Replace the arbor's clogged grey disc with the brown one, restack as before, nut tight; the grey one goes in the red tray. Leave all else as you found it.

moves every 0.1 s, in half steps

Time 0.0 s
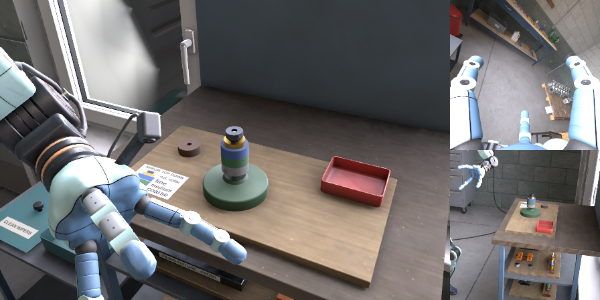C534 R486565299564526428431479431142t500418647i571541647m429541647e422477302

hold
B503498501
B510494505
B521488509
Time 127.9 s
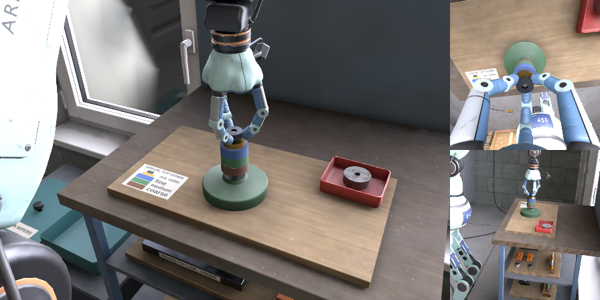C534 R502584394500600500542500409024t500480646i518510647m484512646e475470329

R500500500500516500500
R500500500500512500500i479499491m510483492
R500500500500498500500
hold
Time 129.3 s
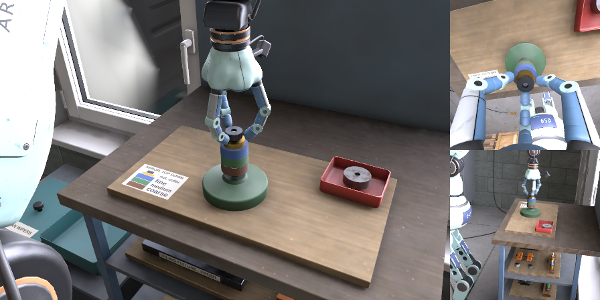C534 R502582394501600504538503407049t500466647i524520646m473516647e475469327

R499468496520502490500t500472500i530511500m473515500
R497462495527500487500i521508500
R495456493529500487500t500491500i511504500
R494448489529500487500
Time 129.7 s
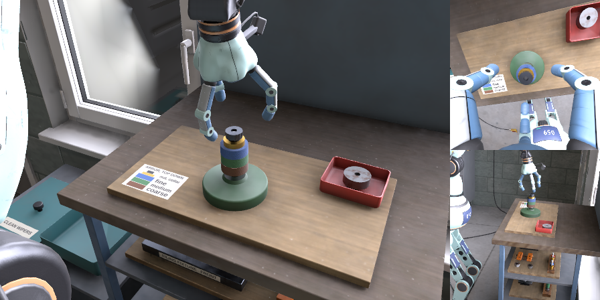C534 R501574393510597523538518409098t500443647i549529647m451528647e469463315

R489444482529500487500
R484444475529500487500
R481450470529500487500
R481456470527500487500
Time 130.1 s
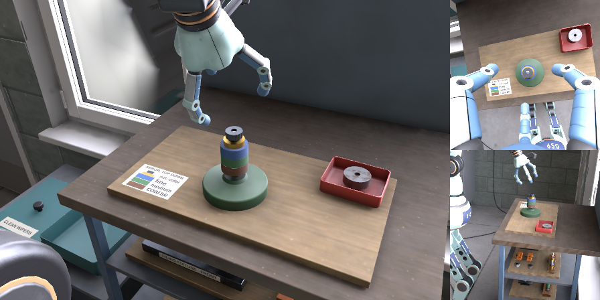C534 R498562388520588544541534415099t500442647i550529647m450529647e461457296

R486470475522500490500
R491482484515500495500
R495492493509500498500
hold
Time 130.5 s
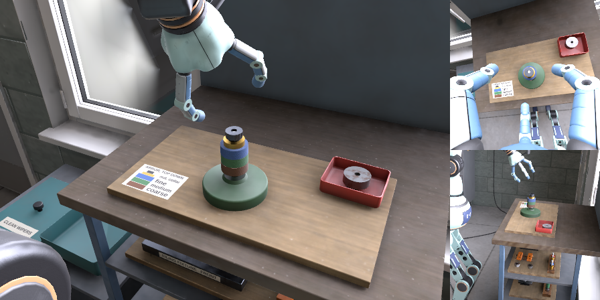C534 R497558385523582553542541419099t500442647i550529647m450529647e457456286

hold
hold
hold
hold
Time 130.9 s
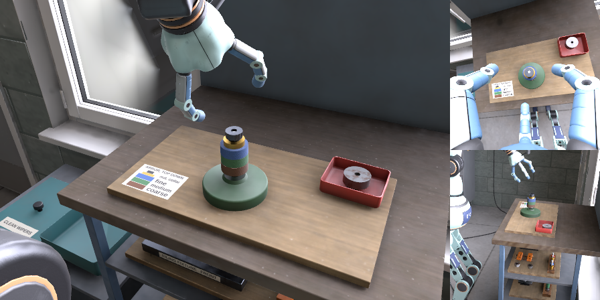C534 R497558385523582553542540419099t500442647i550529647m450529647e457456286

hold
hold
hold
hold
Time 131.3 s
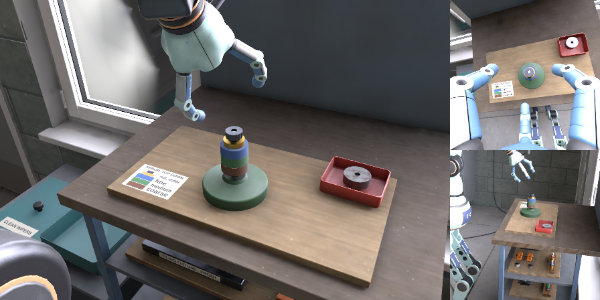C534 R497558385523582553542540419099t500442647i550529647m450529647e457456286

done
